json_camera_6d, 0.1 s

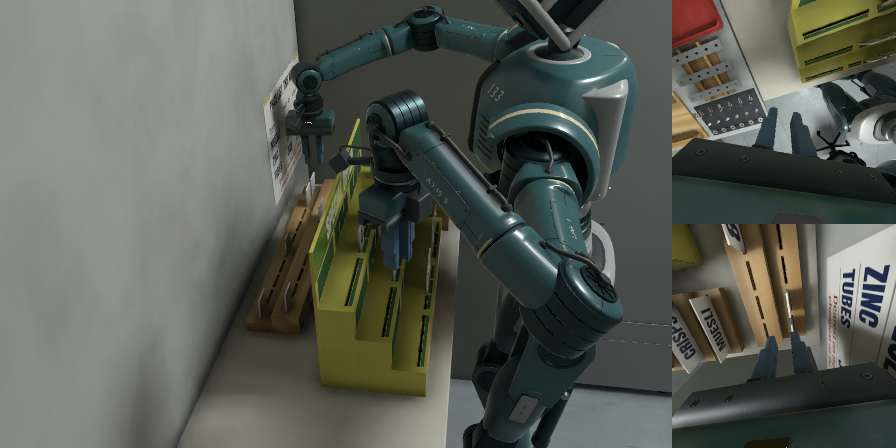R -54 -160 1663, 7 83 55, -99 -2 15, 20. L 87 44 953, 6 83 56, 66 -45 60, 20. Base. Camera 922, -6 -83 -56
{"right": {"position": [-0.054, -0.160, 1.663], "rotation": [-0.134, 0.557, -0.820, -0.989, -0.019, 0.149], "gripper": 0.020}, "left": {"position": [0.087, 0.044, 0.953], "rotation": [-0.751, -0.333, 0.570, 0.658, -0.450, 0.604], "gripper": 0.020}, "base": [0.000, 0.000, 0.000]}

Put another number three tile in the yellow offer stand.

{"right": {"position": [-0.060, -0.144, 1.695], "rotation": [-0.337, 0.539, -0.772, -0.940, -0.142, 0.311], "gripper": 0.020}, "left": {"position": [0.087, 0.043, 0.953], "rotation": [-0.751, -0.333, 0.570, 0.658, -0.451, 0.604], "gripper": 0.020}, "base": [0.000, 0.000, 0.000]}
